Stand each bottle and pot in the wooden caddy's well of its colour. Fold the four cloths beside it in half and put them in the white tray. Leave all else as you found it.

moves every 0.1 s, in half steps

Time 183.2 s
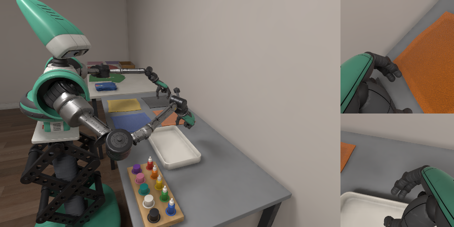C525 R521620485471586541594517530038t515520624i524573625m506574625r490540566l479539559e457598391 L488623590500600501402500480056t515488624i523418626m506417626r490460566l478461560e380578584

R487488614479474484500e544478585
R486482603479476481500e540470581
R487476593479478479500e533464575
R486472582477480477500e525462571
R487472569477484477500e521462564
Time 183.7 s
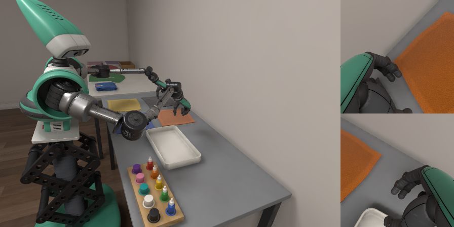C525 R517615509481597517588509547038t515520624i524573625m506574625r490540566l479539559e467589413 L488623590500600501402500480056t515488624i523418626m506417626r490460566l478461560e380578584

R491470559480486477500e516462554
R491472549483488480500e510464546
R494474540486490482500e508468539
R495478530488492484500e505472531
R497484521489494488500e503480524
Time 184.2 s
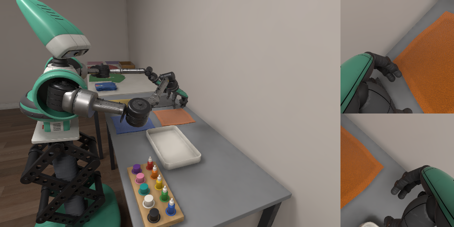C525 R516609519497600502584501554038t515520624i524573625m506574625r490540566l479539559e469580425 L488624590500600501402500480056t515488624i523418626m506417626r490460566l478461560e380578584

R498484514494496492500e502484515
R499494507497498495500
hold
hold
hold
R500510506 L504506501
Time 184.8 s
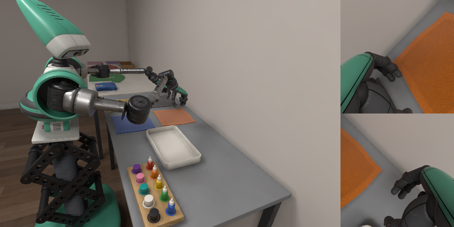C525 R516607521500600500583500555038t515520624i524573625m506574625r490540566l479539559e470578428 L488623590500600501402500480056t515488624i523418626m506417626r490460566l478461560e380578584

R502522515 L513514504500502500500t500497500i500502500m500503500
R506540529 L524528506500504500500t501495500
R511554542500502500500 L533538508500506500500t501487499i500506500m500506499r500500498l501500498
R511566548 L536542508500506500500t500497500i500504500m500504500r499500500l501500500
R511568550 L536542508500504500500t500492499i500505499m500506499r500500499l500500499
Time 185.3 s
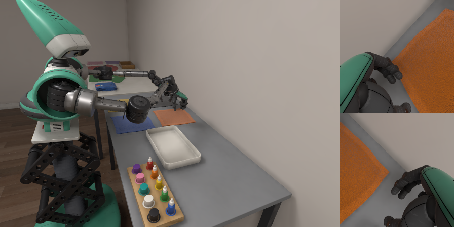C525 R518619529500600500584501555038t515520624i524573625m506574625r490540566l479539559e467582436 L495631591500600500401500483042t516480624i523423626m506423625r490460565l479461559e387581580

R511566548501502499500 L532538507500504500500t499502500i500502500m500501500r500500501l500500501
R510564543 L524534506t500495500i500503500m500503500
R508560534 L517530505t500503500i501500500m500500501
R504552525 L510528504501500499500t500503500
R504546517 L506524503i500499500m500499500
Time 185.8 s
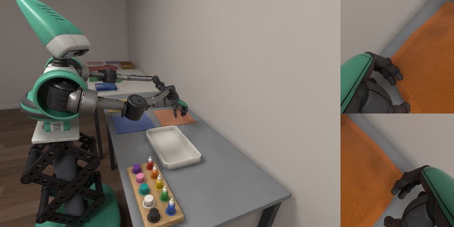C525 R520635540500600500584500554038t515520624i524573625m506574625r490540566l479539559e461586450 L501641593499600500401499485040t515480624i524425625m506425626r490460566l479461559e395584574

R502544513 L503522503t500501500m500501499
R500540508 L504520501t500495500i499502500m500503499r500500499
R502534507 L504516501t500499500i500502500m500501500r499500500
R502524504 L503512500t500495500i500502500m500502500r500500499
R500514503 L501506499t500502500m500499500r500500501
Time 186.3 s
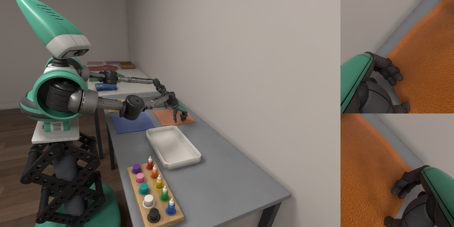C525 R521645542500600500584500554038t515520624i524573625m506574625r490540566l479539559e458588455 L502646593500600500401500485036t515478624i524427625m506427625r490460566l479461559e397586571

L500502500m500499500
hold
hold
R500500500
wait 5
L499498499
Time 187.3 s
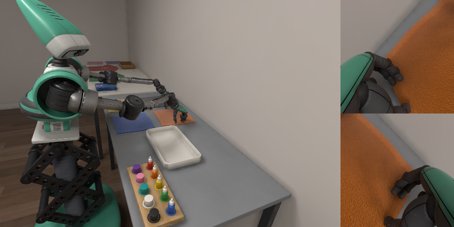C525 R521646542500600500584500554038t515520624i524573625m506574625r490540566l479539559e457589455 L502646593500600500401500485038t515480624i523427625m506426625r490460567l479461560e397586571

hold
hold
hold
R500502500 L500504500
R500506500 L500510500
R499510499 L500514500
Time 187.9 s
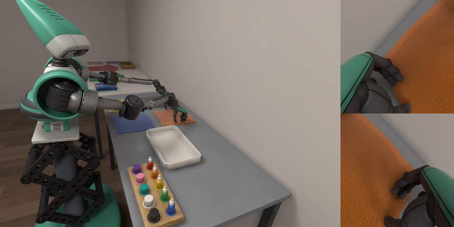C525 R521647542500600500584500554038t515520624i524573625m506574625r490540566l479539559e457589456 L502648593500600500401500485038t515480624i523427625m506426625r490460567l479461560e397586571

R499510499 L501514499i500499500
R500510500 L501510499
R500510500 L500508500
L500504500
R499510499
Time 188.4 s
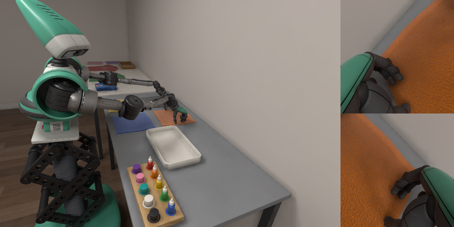C525 R521647542501600501584499554038t515520624i524573625m506573625r490540566l479539559e457589456 L502650593500600500401500485039t515480624i523426625m506426625r490460567l479461560e398587570

hold
Ri500501500m500500501
Lt500500501
hold
L501502501m500501501
L501504501
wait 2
R499508499t500504500i500499500m500498500 L501504501t500497499m500502499
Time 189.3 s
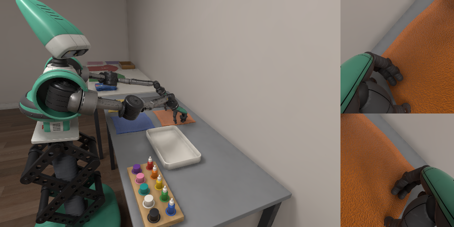C525 R521647542501600501584499554038t515520624i524573625m506573625r490540566l479539559e457589456 L502650593500600500401500485038t515480625i523426625m506427626r490460567l479461560e398587570

R499506499t501513498i500494499m500494498r500501498l500500498 L501506501t501491499i500503500m500505499r500500499l500500499
Rt502523495i499489498m500489497r500500497 Lt501481496i499508499m500509497r500500497l500500497
Rt503528491i499486497m500485495r500500497l501500497 Lt502473492i499512498m499513496
Rt502520494i499489498r500500497 Lt502476492i499512497m499513496r500500497l501499497
Rt500504499i499494499m500495500r500500497l501500497 Lt501490497i500507498m500506499r500500497l501499498
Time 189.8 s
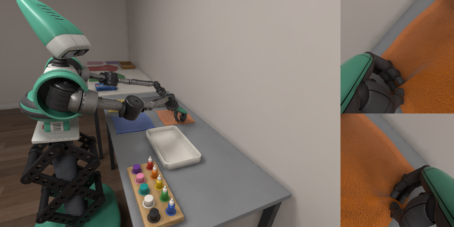C525 R521648542500600500584499554003t517544619i523563624m506562622r490540562l480539556e457589456 L502650593500600500401500485002t517455618i523436624m506440622r490460563l479460556e398588569

Rt499498501i500496500m500498501l500500498 Lt500501502i500504500
Rt499495502i500498500m500500501r499500500l500501500 Lt499506502i500501500m500499501r500500499
Rt499490504i500500501m500502502r500500502l500500502 Lt498516505i501497502m500495503r500500505l500501504
Rt499487504i500502501m500504502 Lt498516505i501498502r500499504
Rt499491503i501500501m500502502r500500504l500499504 Lt499509503m500497502r500500503
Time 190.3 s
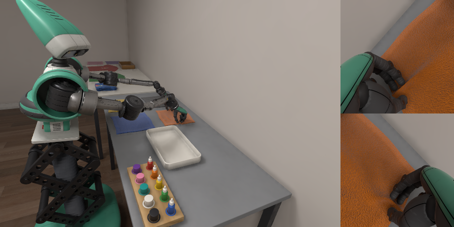C525 R521647542501600501584499554014t516534623i523564625m506562624r490540563l479539557e457589456 L502650593500600500401500485017t515468624i524436625m506437624r490460565l479461559e398587569

Rt500499501m500501501l500500503 Lt500500501i500499500m500499501
Rt500506499i500498499m500499500r500501500l500501500 Lt501492498i499503498m500503499r500500499l500500499
Rm500499500r500500497l501500497 Lt501490498i499504499m500504499r500500497l500500497
Rt500506498i500498499m500498499r500500497l501500497 Lt501490497m500504499l501500497
Rt501509497i499495499m500496499r500500497l500500498 Lt501487496i499507499m500506498r500500497
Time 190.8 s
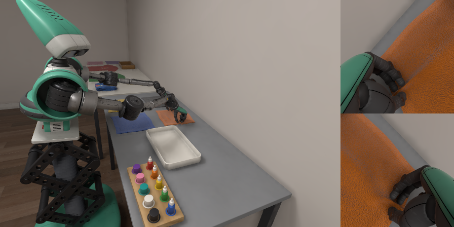C525 R521648542500600500584499554010t516538623i524563625m506561624r490540562l479539556e457589456 L502650593500600500401500485006t516460622i523437625m506440624r490460563l479461556e398587569

Rt501515495i499492498m499493498r500500497l500500498 Lt502483493i499511497m500509497r500500497l501499498
Rt502520492i498489497m499490496l500500498 Lt502483492i499512496m500509496l500500498
Rt502518492i498488496m499490496r500500497l501501498 Lt502483492i499512496m499509496r500500497l500500498
Rt502518492l501501498 Lt502483492m499510496l500500498
R500504497i499489496m500489495r500501498l500501498 Lt502483492i498511496r500499497l500499498
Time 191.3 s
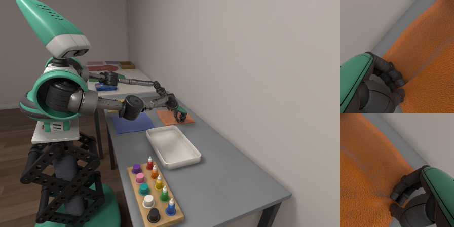C525 R521648543500600501584499554002t515543622i523561624m505560624r491540558l479540553e457589456 L502650593500600500401500485000t517456621i524440624m506443623r490460559l479460553e398588569

Ri499488496 Lt502483492i498511496l500499498
Rt503518491r499501499l500501499 Lt502482492i498512496m500510496
Rt502519491r499501499l500501499 Lr499499499l500499499
hold
Rr500501499 Lt501481491i498513495m499511495r500499499
Rr500501499 Lr500499499
Rm499488495 Lm499512495
Rr500501499 Lr500499499
hold
Ri498488496
hold
R499502499 L499500499
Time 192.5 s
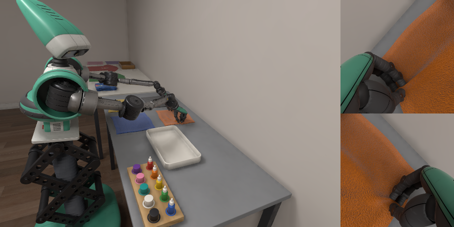C525 R521648543501600501584499554002t516543622i523560625m506559624r490543556l478542551e457589456 L502650593500600500401500485000t517456622i524441625m506443624r490457556l478458551e398587569

R500496497 L499496499
R500490497 L500488500
R500482497 L499480501
R500476500i498488496e507484495 L499474501e496484510
R500472500t502520491 L499470501
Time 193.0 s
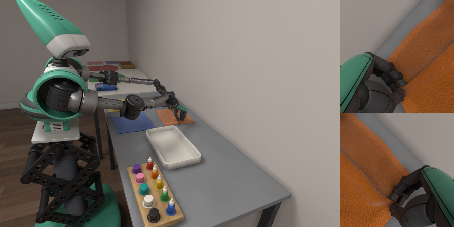C525 R521644542500600500584500554002t516543622i523559625m506559624r490543556l478542551e458588455 L502646593500600501401500485000t517456622i525441625m506443624r490457556l478458551e397586571

R500468497 L500468500
R498462496m500488495 L499464499
R498458496t503521490 L497458497
R499454499 L496454499
R499452499i499488495m499487494 L497452497
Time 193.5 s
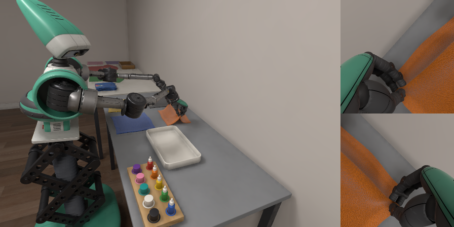C525 R521633542500600500584500554001t516543622i523559625m507559625r490543556l478542551e461584452 L502635593500600500401500485000t517456622i525441625m506443624r490457556l478458551e395582574

R497452497 L497452497
R497454497 L497454497
R498452496 L497454497
R498452496 L498454496
R497454497 L497452497
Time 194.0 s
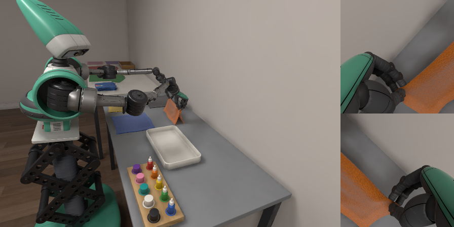C525 R520621541500600500584500554001t517542622i524559625m507558625r490543556l478542551e463580450 L501623592500600500401500485000t517456622i524441625m506443624r490457556l478458551e394578576

R497454497 L497454497
R499458499499500501500 L497460497e497478506
R499466499 L499466499
R499476499 L499476499
R499486499 L499486499
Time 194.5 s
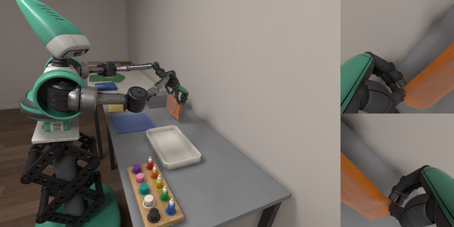C525 R519612541500600500584500554001t517542622i524559625m507558625r490543556l478542551e463576450 L501614592500600500401500485000t517456622i524441625m506443624r490457556l478458551e394573577

L499494499
hold
hold
hold
hold
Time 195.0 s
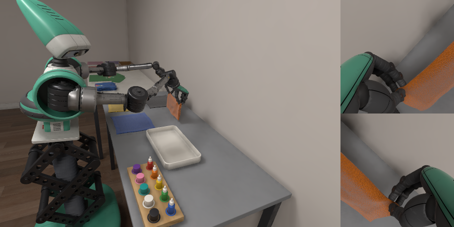C525 R519612541500600500584501554001t517542622i524559625m507558625r490543556l478542551e464576450 L501614592500600500401500485000t517456622i524441625m506443624r490457556l478458551e394573577

hold
L499498499
hold
hold
hold
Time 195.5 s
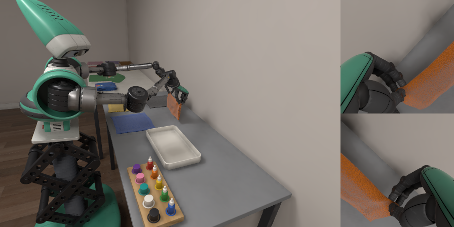C525 R519612541500600500584501554001t517542622i524559625m507558625r490543556l478542551e464576450 L501614592500600500401500485000t517456622i524441625m506443624r490457556l478458551e394573577

hold
hold
hold
hold
hold
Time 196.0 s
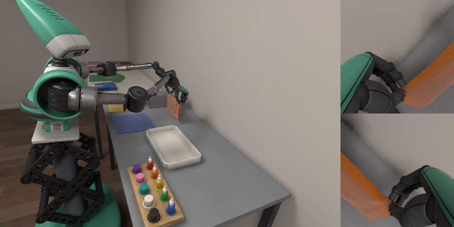C525 R519612541500600500584501554001t517542622i524559625m507558625r490543556l478542551e464576450 L501614592500600500401500485000t517456622i524441625m506443624r490457556l478458551e394573577

hold
hold
hold
hold
R500498497 L499498499
R501496490e506494487 L500496492
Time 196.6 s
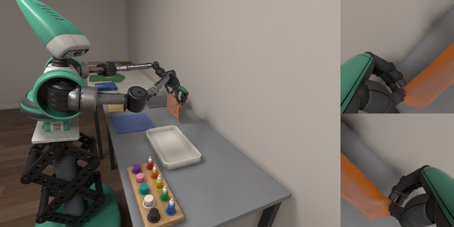C525 R519611540500600500584500554001t517542622i524559625m507558625r490543556l478542551e464576450 L501614592500600500401500485000t517456622i524441625m506443624r490457556l478458551e394573577

R503492479 L500492479
R508486461 L502486462
R508484446501498501500 L505482446500498500500
R511482437 L506482436
R510482431500498500500 L506482430
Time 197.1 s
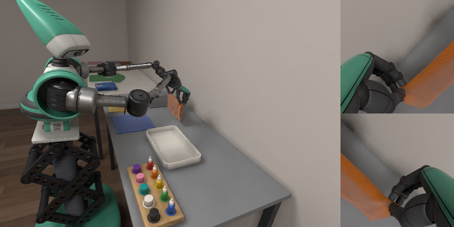C525 R522608530500600501584500554001t517542622i524559625m507558625r490543556l478542551e468576439 L502610581500600500401500484000t517456622i524441625m506443624r490457556l478458551e394572577

R511488427 L509486427500498500500
R514492424 L510492423
R515496423499498501500 L510496420e519492485
R515498420 L512498417
R517498418e499500429 L514498418500498500500
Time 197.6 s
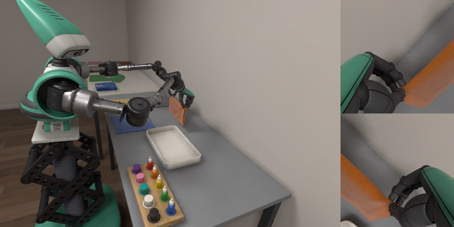C525 R526606510500600500583500556001t517542622i524559625m507558625r490543556l478542551e470579421 L505608560500600500401500483000t517456622i524441625m506443624r490457556l478458551e399571573

R517500418500498500500 L512500417
R517500418 L512498420500498500500
R515500420500498503500 L512498417
R518498420500498503500 L512500417500498500500
R518498420 L512500417e532490461
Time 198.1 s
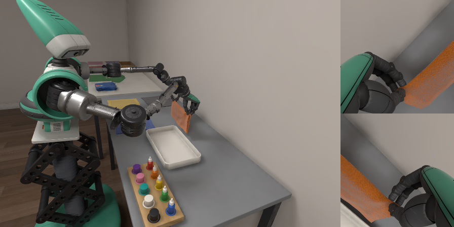C525 R531606488500600500582500557001t517542622i524559625m507558625r490543556l478542551e468579403 L510608539500600500402500481000t517456622i525441625m506443624r490457556l478458551e407571565

R515498420500498500500 L512500420
R515500420 L512498420500498500500
R515500420500498500500 L512500420
R515502420 L511500421
R511504427499498501500e481490456 L509504427500498500500
